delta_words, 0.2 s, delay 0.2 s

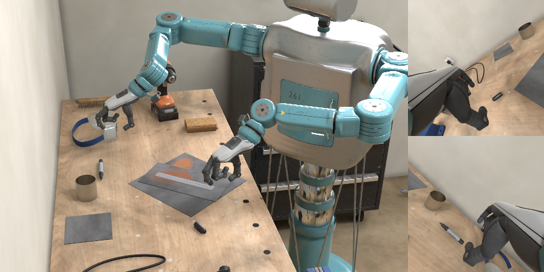R -289 887 1699, -17 98 -4, -96 -17 -20, 36, tips 15 12 112, 15 82 113, 6 43 74. L 41 888 1385, -14 98 -10, 80 17 58, 36, tips 15 -11 113, 15 -82 113, 6 -43 74. Camera 1908, 0 47 88, 100 0 0

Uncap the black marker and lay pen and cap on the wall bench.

done
